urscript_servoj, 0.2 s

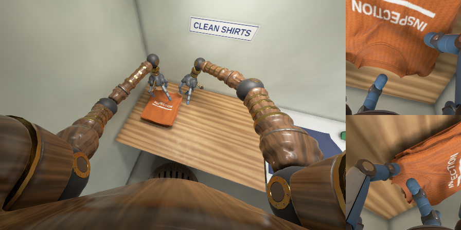R joints 16 70 -94 49 99 -72 -71, 797 -34 938, -17 32 -93, -15 93 34, 23, tips 0 -21 179, 144 0 160, 0 21 179, -146 0 157. L joints 31 51 -65 77 50 -101 -10, 758 180 975, -7 -5 -100, -73 68 1, 100, tips 0 60 179, 146 0 157, 0 -60 179, -146 0 157. Torso joints 508. Base. Head 5 60. Camera 107 6 1735, 49 4 -87, 9 -100 0
servoj([0.2829, 1.2188, -1.6396, 0.8532, 1.7266, -1.2651, -1.2462]) # right
rq_move(225) # right
set_thumb([0.000, -0.021, 0.179]) # right
set_index([0.144, 0.000, 0.160]) # right
set_middle([0.000, 0.021, 0.179]) # right
set_ring([-0.146, 0.000, 0.157]) # right
servoj([0.5363, 0.8908, -1.1342, 1.3354, 0.8757, -1.7685, -0.1664]) # left
rq_move(125) # left
set_thumb([0.000, 0.060, 0.179]) # left
set_index([0.146, 0.000, 0.157]) # left
set_middle([0.000, -0.060, 0.179]) # left
set_ring([-0.146, 0.000, 0.157]) # left
set_torso([0.508])
set_base([0.000, 0.000, 0.0000])
set_head([0.0861, 1.0472])

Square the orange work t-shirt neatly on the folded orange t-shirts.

servoj([0.2925, 1.2186, -1.6426, 0.8759, 1.7215, -1.2628, -1.2323]) # right
rq_move(226) # right
set_thumb([0.000, -0.022, 0.179]) # right
set_index([0.147, 0.000, 0.157]) # right
set_ring([-0.145, 0.000, 0.158]) # right
servoj([0.5420, 0.8898, -1.1378, 1.3382, 0.8715, -1.7621, -0.1779]) # left
set_base([0.000, 0.000, 0.0004])
